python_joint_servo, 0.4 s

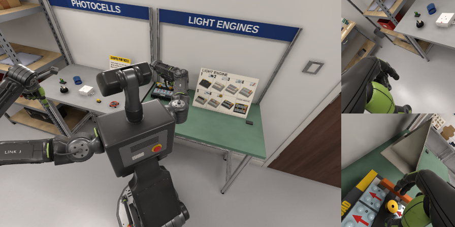R joints 90 39 -100 53 68 -115 139, 523 -462 93, -6 -10 -99, -63 -77 11, 54, tips 15 12 125, 24 82 126, 6 82 125, -10 40 64, -21 39 59. L joints 144 74 -105 123 89 -98 63, 380 332 333, -1 0 -100, -95 -32 1, 36, tips 15 -12 124, 15 -82 125, 6 -43 74, -10 -40 66, -22 -39 59. Torso joints 426. Base. Camera -421 117 870, 60 -38 -70, -49 -87 5
right.servo_j([1.562, 0.674, -1.753, 0.918, 1.191, -2.009, 2.421])
right.gripper.move(0.054)
right.move_thumb(0.015, 0.012, 0.125)
right.move_index(0.024, 0.082, 0.126)
right.move_middle(0.006, 0.082, 0.125)
right.move_ring(-0.010, 0.040, 0.064)
right.move_little(-0.021, 0.039, 0.059)
left.servo_j([2.518, 1.295, -1.826, 2.151, 1.552, -1.717, 1.099])
left.gripper.move(0.036)
left.move_thumb(0.015, -0.012, 0.124)
left.move_index(0.015, -0.082, 0.125)
left.move_middle(0.006, -0.043, 0.074)
left.move_ring(-0.010, -0.040, 0.066)
left.move_little(-0.022, -0.039, 0.059)
torso.move(0.426)
base.move(0.000, 0.000, 0.000)

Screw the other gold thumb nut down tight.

right.servo_j([1.793, 0.852, -1.942, 1.324, 1.224, -1.913, 2.291])
right.gripper.move(0.060)
right.move_thumb(0.015, 0.009, 0.124)
right.move_index(0.024, 0.084, 0.126)
right.move_middle(0.006, 0.084, 0.125)
right.move_ring(-0.010, 0.040, 0.066)
left.servo_j([2.517, 1.296, -1.827, 2.153, 1.551, -1.716, 1.100])
left.move_index(0.015, -0.081, 0.125)
left.move_middle(0.006, -0.044, 0.074)
left.move_little(-0.021, -0.039, 0.060)
